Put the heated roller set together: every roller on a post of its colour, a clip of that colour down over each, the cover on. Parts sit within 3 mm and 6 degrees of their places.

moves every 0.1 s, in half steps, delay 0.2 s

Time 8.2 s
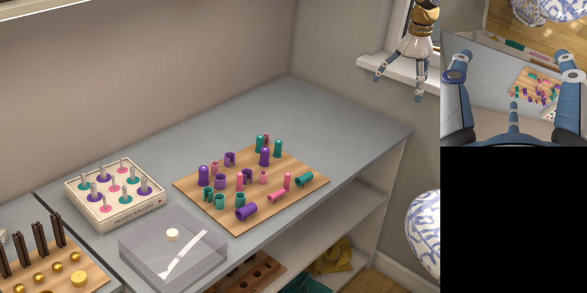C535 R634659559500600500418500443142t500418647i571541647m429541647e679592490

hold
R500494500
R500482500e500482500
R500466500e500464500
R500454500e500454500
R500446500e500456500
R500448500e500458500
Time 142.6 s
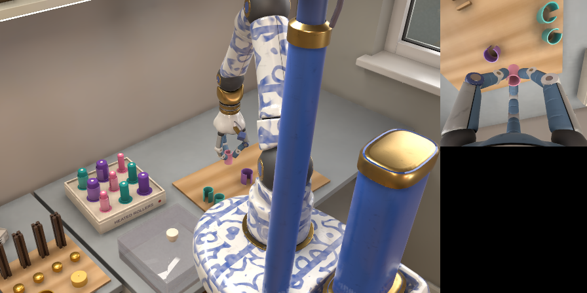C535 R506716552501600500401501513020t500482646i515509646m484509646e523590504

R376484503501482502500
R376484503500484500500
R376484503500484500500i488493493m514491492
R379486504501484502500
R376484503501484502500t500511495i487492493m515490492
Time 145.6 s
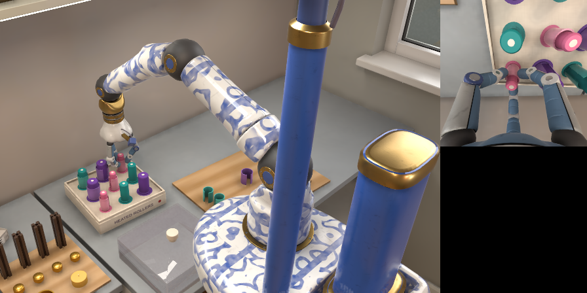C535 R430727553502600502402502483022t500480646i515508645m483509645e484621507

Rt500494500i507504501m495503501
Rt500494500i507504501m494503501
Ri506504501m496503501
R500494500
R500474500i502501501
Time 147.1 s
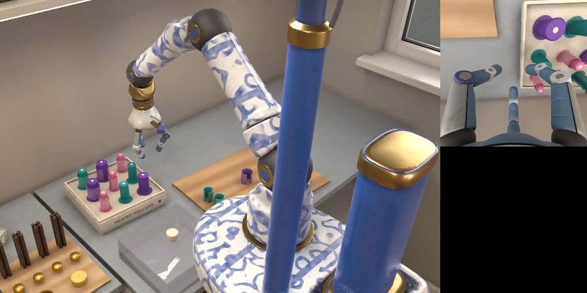C535 R455716553501600501401501488048t500468646i528516646m472516646e499602505

R626518498497512499500
R624518497498512501500
R622516498500510500500
R625516499499510498500
R625516499497510499500
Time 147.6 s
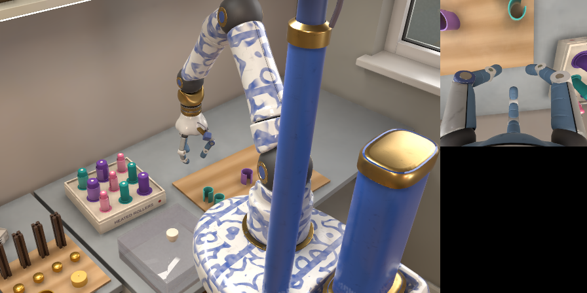C535 R488720552500600501400500498048t500468646i528516646m472516646e516594506

R620518499498510501500
R611520500500508500500
R583524500
R555524498499502498500
R525516499
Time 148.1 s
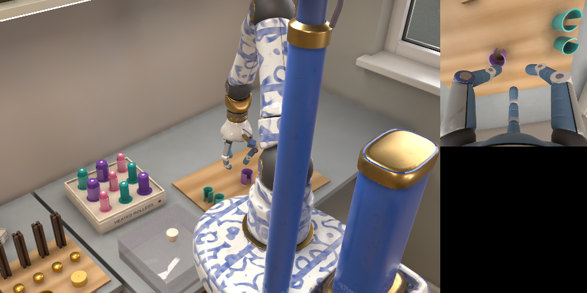C535 R522725552500600500400500507048t500468646i528516646m472516646e534593510

hold
R500500500
hold
R500502500
R498518501
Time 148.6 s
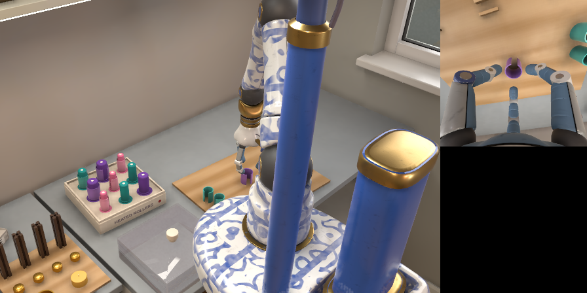C535 R528728552500600500400500508048t500468646i528516646m472516646e536594511

R497534502t500502500i499499500m502499500
R498536501501502502500t500507500i494496500m507496500
R500528500t500501500i499499500m501499500
R500514500t500506499i492496498m508495498
R500504500t500502500i498499500m502499500
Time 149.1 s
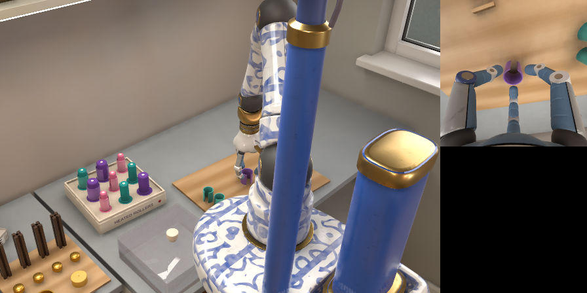C535 R527734552500600500400500509041t500472646i525514646m475514646e535598514

R500500500t500504501i497499501m503498501
Rt500498501i498499502m498501501
hold
Rt500504498i496497498m506497497
Rt500510497i491495496m511494496
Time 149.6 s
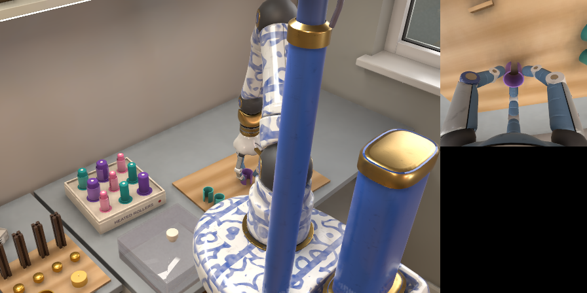C535 R527736552500600500400500509036t500473647i521512647m477513647e535599515

Rt500511497i490494495m513492495
Rt500511496i488494494m513492494
Rt500511496i487493494m514491494
Rt500512495m514490493
R500496500i487493493m515490493
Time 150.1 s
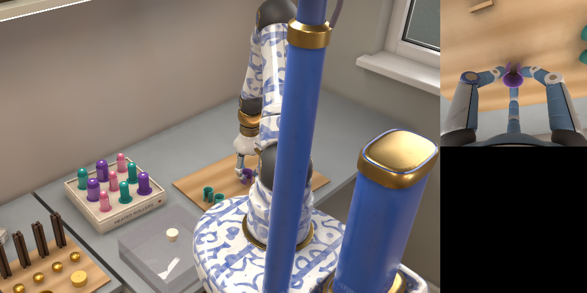C535 R527736552500600500400500509031t500476646i519511646m479513646e535599515

R497476499499500498500i486493493
R488454495499502498500t500513495m516490492
R465438488499510498500m516489492
R439434480500518500500i486492493m517489492
R412442473500528500500t500514494i485491492m518488491
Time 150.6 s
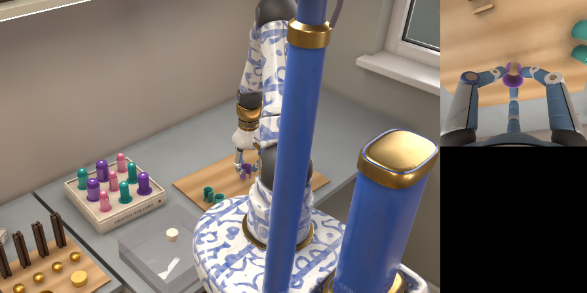C535 R524727551500600500401500512031t500476646i519511645m479513646e533593510

R392452466500536500500t500516493i483490491m520487490
R384464464498538501500
R381470463498538501500i483491491
R379476464499538503500
R379478464501538502500
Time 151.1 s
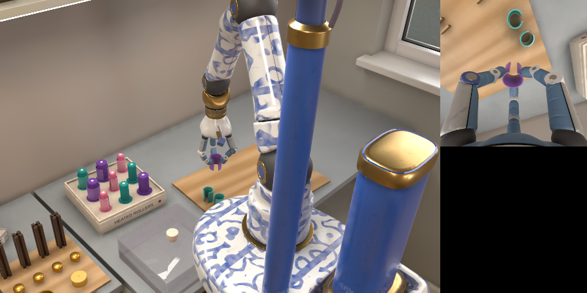C535 R499716544501600500408501538030t500476646i519511645m480512646e521587500

R380478462500538500500
R378478463500538500500
R382482465499536503500
R391486469499530503500
R418498474501518502500
